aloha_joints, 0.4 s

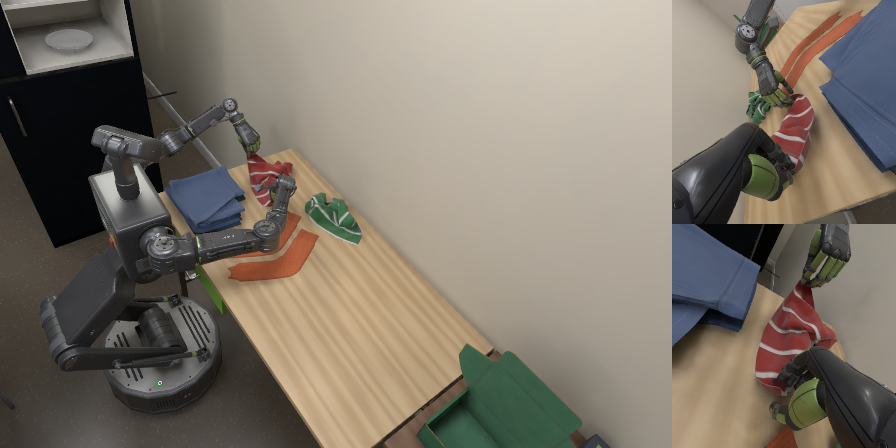R joints 88 16 -94 66 105 -51 -26, 575 28 846, 0 -1 -100, 34 94 -1, 30, tips 15 25 124, 21 69 126, 4 69 125, -13 70 121, -27 72 110. L joints 66 36 -28 64 83 -96 -68, 589 279 923, 18 -1 -98, -14 99 -4, 0, tips 16 -37 123, 21 -47 124, 4 -44 124, -12 -47 122, -27 -49 110. Torso joints 319. Base. Camera -173 -1160 2217, 48 51 -72, 81 -57 14
[1.156, 0.628, -0.497, 1.114, 1.447, -1.683, -1.191, 0.00, 0.016, -0.037, 0.123, 0.021, -0.047, 0.124, 0.004, -0.044, 0.124, -0.012, -0.047, 0.122, -0.027, -0.049, 0.110, 1.540, 0.279, -1.637, 1.160, 1.833, -0.894, -0.446, 0.31, 0.015, 0.025, 0.124, 0.021, 0.069, 0.126, 0.004, 0.069, 0.125, -0.013, 0.070, 0.121, -0.027, 0.072, 0.110, 0.319, 0.000, 0.000, 0.000]

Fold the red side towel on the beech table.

[1.156, 0.628, -0.497, 1.114, 1.447, -1.683, -1.191, 0.00, 0.017, -0.049, 0.118, 0.020, -0.038, 0.121, 0.004, -0.041, 0.123, -0.012, -0.047, 0.122, -0.028, -0.050, 0.110, 1.527, 0.278, -1.639, 1.157, 1.825, -0.884, -0.449, 0.31, 0.015, 0.025, 0.125, 0.022, 0.070, 0.126, 0.004, 0.069, 0.125, -0.013, 0.070, 0.121, -0.027, 0.072, 0.110, 0.320, 0.000, 0.000, 0.000]
